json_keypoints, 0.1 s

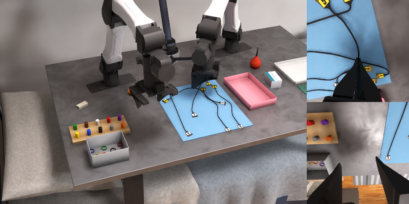R 400 -296 120, 7 0 -100, -3 100 0, 75. L 280 -42 33, 3 -2 -100, -75 66 -4, 3. Camera 1390 -771 919, -72 36 -59, 45 89 -1
{"right": {"points": [390.8, -296.4, 239.3, 400.9, -343.8, 119.7, 398.5, -248.8, 119.6]}, "left": {"points": [276.4, -39.3, 153.4, 271.8, -34.1, 33.1, 288.8, -49.1, 33.9]}}

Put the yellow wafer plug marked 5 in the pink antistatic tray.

{"left": {"points": [275.8, -34.5, 194.8, 274.6, -32.9, 74.3, 291.2, -47.6, 76.0]}}
